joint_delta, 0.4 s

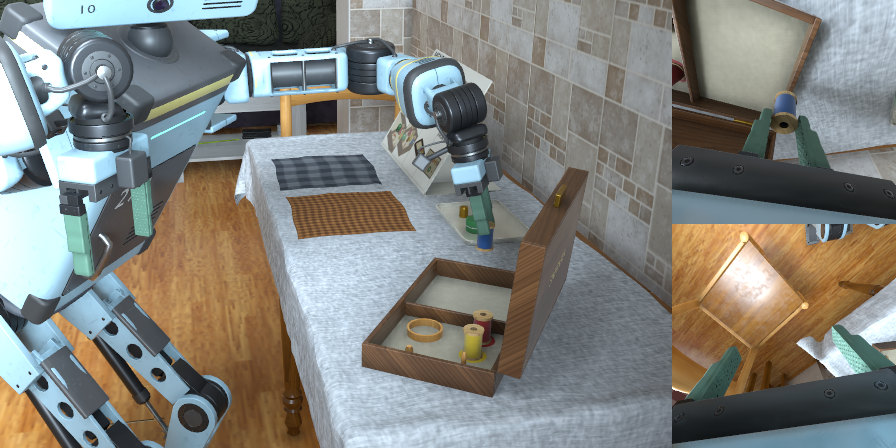R joints 47 101 14 135 119 -103 48, 304 -376 280, 0 0 -100, 0 100 0, 110. L joints 124 36 -95 86 -100 77 -130, 641 210 126, 27 0 -96, 1 100 1, 30. Torso joints 339. Base. Camera 846 -1114 658, -32 87 -37, 94 34 -1

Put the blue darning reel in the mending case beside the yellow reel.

L489366516422508494437490 B500500500
